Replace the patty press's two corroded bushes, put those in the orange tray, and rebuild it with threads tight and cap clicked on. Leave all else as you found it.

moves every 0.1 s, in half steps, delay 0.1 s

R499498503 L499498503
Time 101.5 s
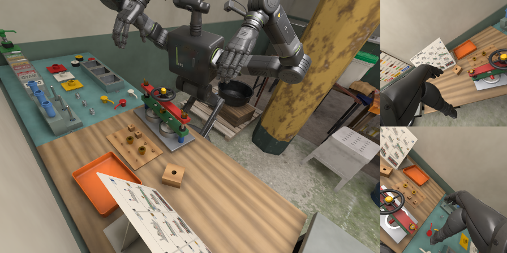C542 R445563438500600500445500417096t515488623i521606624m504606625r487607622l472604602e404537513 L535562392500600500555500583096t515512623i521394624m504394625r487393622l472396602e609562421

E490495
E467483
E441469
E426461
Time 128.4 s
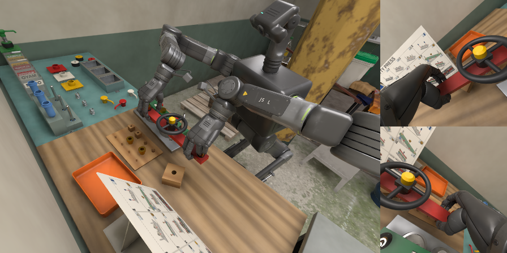C542 R472613381500600501429500430030t515524624i523569625m505569626r490543556l478542551e478567475 L513613339500600500571500570030t515475624i523431625m505431625r490458556l478458551e586550298

R520544418498498500500 L523544423500496500500e557548463
R518542428498498500500 L522540429e555544470
R517536440 L520536443e547536477
R512532462 L513530464
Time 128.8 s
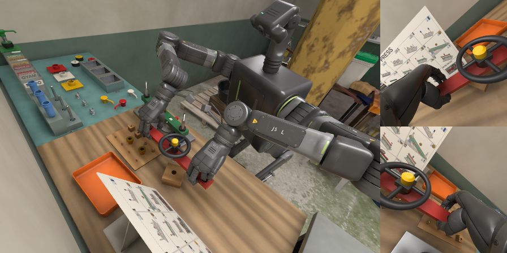C542 R476622365500600500430500429030t515524624i523569625m505569626r490543556l478542551e477570460 L518622324500600501570500571030t515475624i523431625m505431625r490458556l478458551e597559292

R505526481 L508526484
R501516496 L503516497
L501504502498498500500
hold
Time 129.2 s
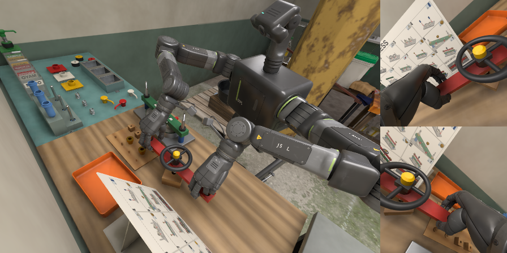C542 R477627361500600500430500428030t515524624i523569625m505569626r490543556l478542551e477573457 L519627320500600500570500571030t515475624i523431625m505431625r490458556l478458551e598562291

hold
hold
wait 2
R499494506 L499494506
R498494508
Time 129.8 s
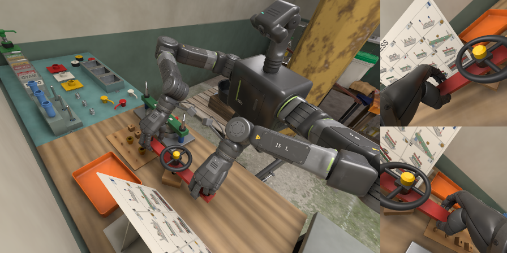C542 R476627361500600500430500428030t515524624i523569625m505569626r490543556l478542551e477573457 L519627320500600500570500572030t515475624i523431625m505431625r490458556l478458551e598561291

hold
hold
hold
R501502502 L501502502
R501510502 L501510502500500502500
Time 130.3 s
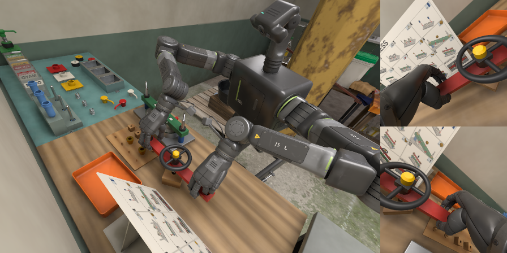C542 R476627362500600500430500428030t515524624i523569625m505569626r490543556l478542551e477573458 L519627320500600500570500572030t515475624i523431625m505431625r490458556l478458551e597561291

R501520502502500500500 L501520502
R501522502 L501522502
R501526504 L501526502
R501528504 L501528502
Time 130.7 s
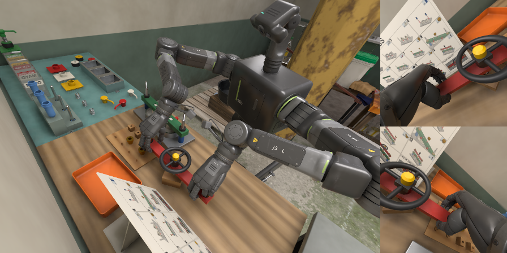C542 R476632361500600501430500428030t515524624i523569625m505569626r490543556l478542551e477575457 L519632320500600500570500572030t515475624i523431625m505431625r490458556l478458551e596564290

R501530504 L501528502500500500500
R501528502t502526492i498485496m500487496 L501526502t503474492i499514496m500514495e490510500
R501518502t501509498i499495499m500496499 L501516502t501491498i500505499m500505499e494500500
Rt500499500i500501500m500501500 Lt500501500i500499500m500499500e496498501
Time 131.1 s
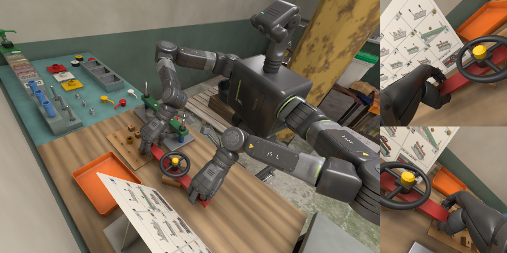C542 R476638362500600501430500428030t515524624i523569625m506569626r490543556l478542551e476579456 L519638320500600500570500572030t515476624i523431625m506431625r490458556l478458551e595566290

Rt500499500 Lt500501500i500498500
Rt500499500i500502500m500502500 Lt500501500i500498500m500498500
Rt500499500i500502500m500502500 Lt500501500i500498500m500498500
Rt500495500i500506500m500505500r500499501l500499501 Lt500506500i500495500m500494500r500501502l500501501
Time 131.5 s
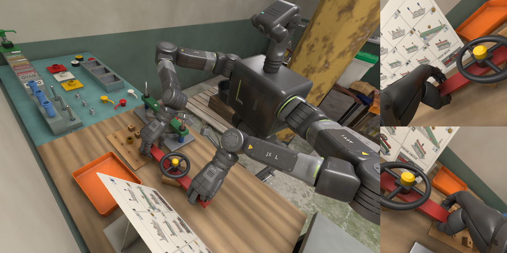C542 R476638362500600501430500428035t515521625i523571625m506571626r490543556l478542551e476578456 L519638320499600500570500572035t515478624i523428625m506428626r490458556l478458551e595566290

Rt500493500i500507500m500506500r500499502l500500503 Lt500507500i500494500m500494500r500503503
Rt500495500i500504500m500504499r500498506l500499504 Lt500505500i500497500m500496500r500501506l500501504
Rt500499500r500499504l501497504 Lt500501500i500499500r500501504l501502505
Rr500497504l501498504 Lr500500503l501501505
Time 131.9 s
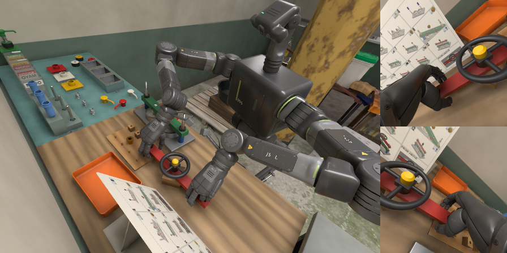C542 R476638362500600501430500428047t515515625i523578626m506577625r490541560l478541555e476578456 L519638320500600500570500572047t515484624i523423625m506422626r490460560l478460553e595566290

Rm501500500r500498503l501499504 Lr500500502
Rr500499503 Lr500500502l500500503
Lr500500502
R501494502r500501501 L501494502r500500502
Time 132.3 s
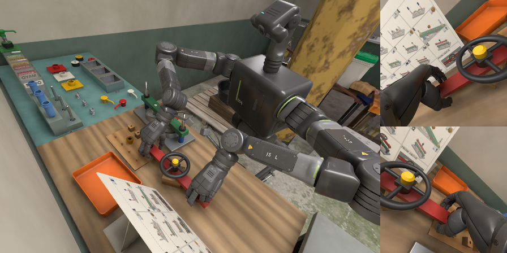C542 R476638362500600501430500428046t515516625i523577626m507577625r490539564l479539559e476578456 L519638320500600500570500572046t515484624i523423625m506422626r490460564l478461559e595566290

R501476502r500501501 L501478502r500500502l501500501
R499454504r500501501 L501456502
R498430508r500501501 L500432506500502500500r500500501
R498418518t500503500i500497500m500497500 L499418514t500497500i500502500m501503500
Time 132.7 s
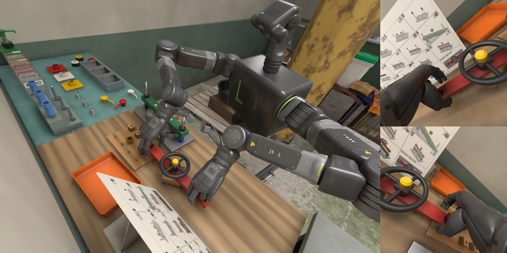C542 R476631362500600501430500429046t515516625i523577626m507577625r490540565l479539559e477575457 L519631321499600500570500572046t515484624i523423625m506422626r490460566l479461560e597563290

R492420541t500505500i500498500m500498500 L493420537500506500500t501495500m500503499e492456516
R483436568500502500500t501516497i500492499m499493498r500500498l500500499 L486430563500508500500t501484498i500507499m500508498r500500498l500500498e467450525
R477454593t500504500i500498500m500498500r499500500l500500501 L480446588500512500500t500498500i500501500m500502500r500500501l499500500e447448532
R474462605498504500500t500497500r500500501l500500501 L477456601500514500500t501488498i500507499m500507499r500500499l500500499
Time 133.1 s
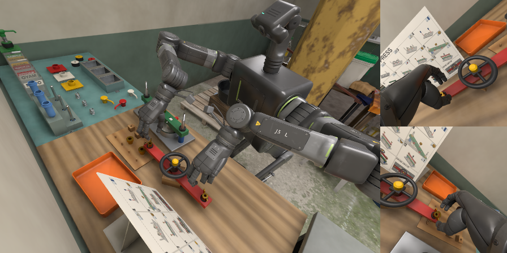C542 R473618373499600501429500429030t515527623i523572625m506572624r490540565l479539559e477569469 L516618331499600500573500568030t515474624i523428625m506428624r490460565l479461559e592554294

R473468607 L476464605498516500500t500506501i500499501m500498501r500500501l500500501
R473470607500504500500 L476464603500516500500
R473470607t500499500 L476464605500516500500t499508501e431456555
R475468607 L478464604500516500500e434460560
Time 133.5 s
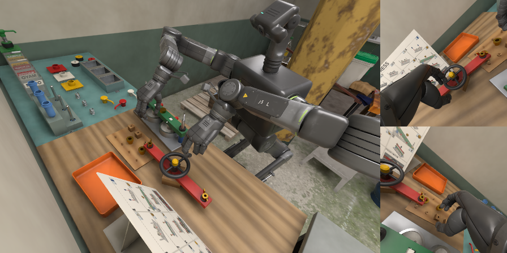C542 R467612394499600500428499431038t515520624i523573626m507573625r490540566l479539560e481569491 L511611351500600500580500560036t515478624i523427626m506427625r490460566l478461559e578546304

R475468607500504498500 L478464604500514500500e436460565
R473468607 L478466604502514500500e440468566
R473470607502504500500 L477466601502514500500e446470567
R474470605 L478472598500516500500e449478566
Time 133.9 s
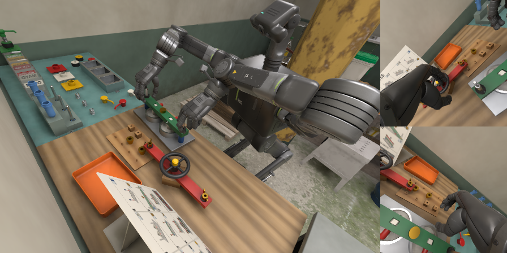C542 R462607415500600500426500432038t515520624i523573626m507573625r490540566l479539560e488572509 L506605372500600500586500552038t515479624i523427626m506427625r490460566l478461560e566539317

R474468603500504500500 L481490586500514500500e450488560
R475472601 L486516571500512500500e452500552
R480492590 L493550544e457514533
R484518574502502500500 L498570518
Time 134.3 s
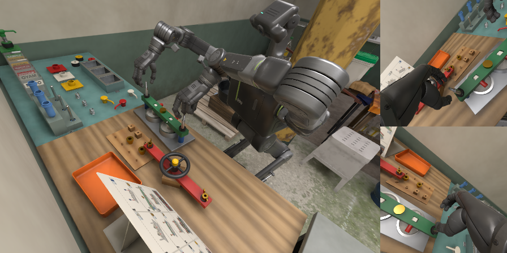C542 R456603435500600500425500434038t515520624i523573626m507573625r490540566l479539560e498576523 L503607386500600499589500545038t515480624i523427626m506427625r490460566l478461560e556538327

R491550545 L501566502
R497572520 L503550497
R501568504 L503526497
R502550500
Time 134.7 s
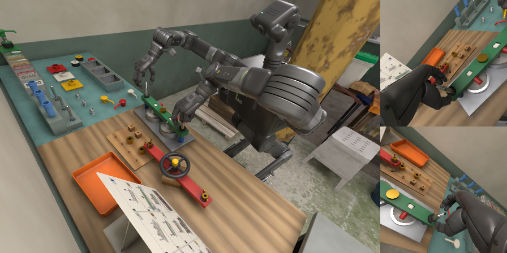C542 R455615441500600501425500434038t515520624i523573626m507573625r490540566l479539560e503580528 L502618386500600500589500545038t515480624i523427626m506427625r490460566l478461560e552543327

R502524499
hold
hold
hold
hold
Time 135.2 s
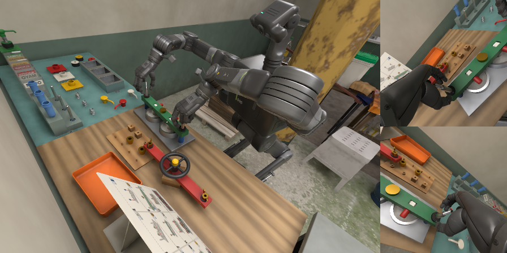C542 R455618441500600501425500434038t515520624i523573626m507573625r490540566l479539560e503581529 L502618386500600500589500545038t515480624i523427626m506427625r490460566l478461560e552543327

hold
R503498497 L503498497
hold
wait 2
R504512499 L504514499
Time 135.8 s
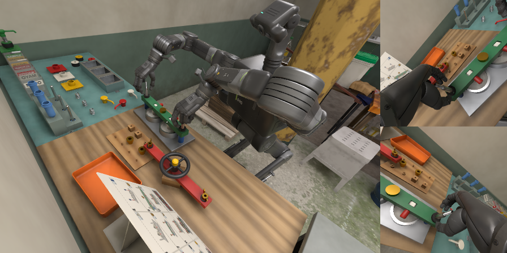C542 R455618441500600501425500434038t515520624i523573626m507573625r490540566l479539560e503581529 L502618386500600500589500545038t515480624i523427626m506427625r490460566l478461560e552543327

R506526500498502500500 L504530501502500500500
R506536500 L502538500
R502530499 L500530500
R502518499 L502518499
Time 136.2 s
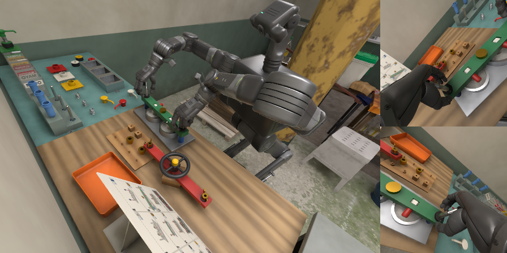C542 R455624441500600500424500435038t515520624i523573626m507573625r490540566l479539560e504583529 L502624386500600500589500545038t515480624i523427626m506427625r490460566l478461560e549546327

hold
hold
R502498500t500502500i500497500m500497500 Lt500497500i500504500m500503500
Rt500504500i500495500m500495500 Lt500494500i500506500m500505500
Rt500504500i500495500 Li500507500m500505500
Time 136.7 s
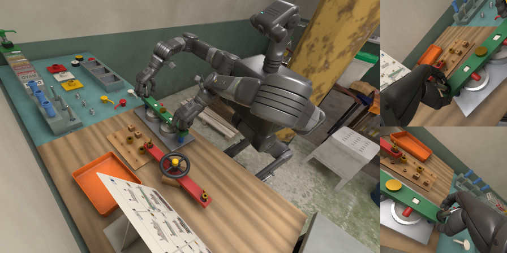C542 R455625441500600500424500435036t515521624i523572626m507571625r490540566l479539560e504583529 L503625386500600500589500545035t515478624i523428626m506428625r490460566l478461560e549547327

Rt500504500i500494500m500495500 Lt500495500i500504500m500505500
Rt500503500i500495500m500495500 Lt500496500i500501499m500505500
Rt500504500i500494500m499500500 Lt500499500i500504499m500501500
Rt500499500i500494500m500500499 Lt500494498i500507498m500503498r500500499l501500499
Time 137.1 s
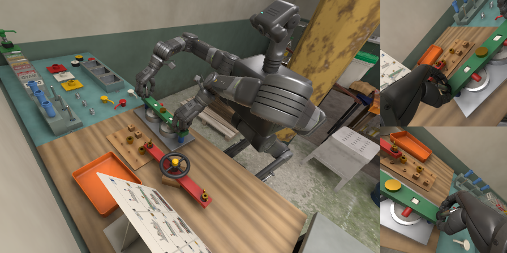C542 R455625441500600500424500435027t515525624i523565626m507568626r490540566l479539560e504583529 L502625386500600500589500545028t515474625i524430626m506432626r490460566l478461560e549547327

Rt500503499i500498499m500497499l500500499 Lt501489497i499510498m500506497r500500497l501500497
Rt500508498i500495498m500494498r500500498l500500498 Lt501485496i499511498m500507497
Rt501514497i499493497m500492498r500500497l501500497 Lr500500497l501500497
Rt501514497 Lr500500497l501500498
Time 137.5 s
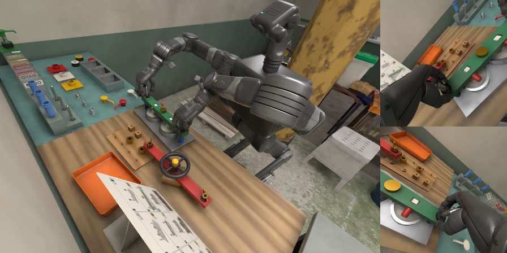C542 R455625441500600499424500435026t515525624i524565626m506567625r490540565l478539559e504583529 L502625386500600500589500545028t515475624i524431626m506433625r490460563l479461557e549547327

Rt501514497r500500497l501501497 Ll501500498
Rr500500497 Lr500500497l500500498
Rm499492497l500500498
Rr499500497l500500498 Lr500499497l500500498
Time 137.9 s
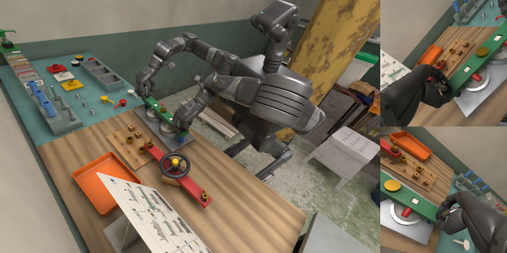C542 R455625441500600499424499435026t515526624i524565626m507568626r491540561l479540555e504583530 L502625386500600500589500545028t515474624i524431626m506433625r490460560l479461554e549547327

R502498499500500500500l500500498 L502498499500500500500
Rr500501497l500501498
Rl500501498 Lr499499499l500499499
Rr500501498l500501498
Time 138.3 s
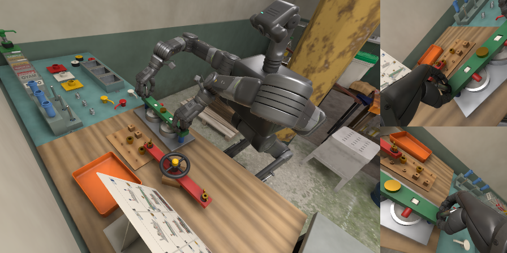C542 R455625441500600499424499435025t515526624i523565625m506568626r490541558l479541553e504583530 L502625386499600500589500545028t515475625i524431626m506433625r490459558l479461553e549547327

Rr499501498
Rl500501499 Lr500499499l500499499
Rr500501499
Rr500502499
hold
Rr500501500
hold
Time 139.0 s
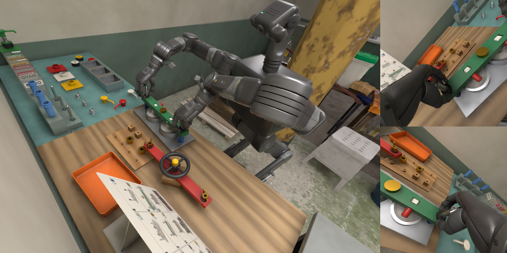C542 R455625441500600499424499435025t515526624i523565625m506568626r490543555l478542551e504583529 L502625386499600500589500545028t515475625i524431626m506433625r490458556l478459551e549547327

hold
hold
hold
hold
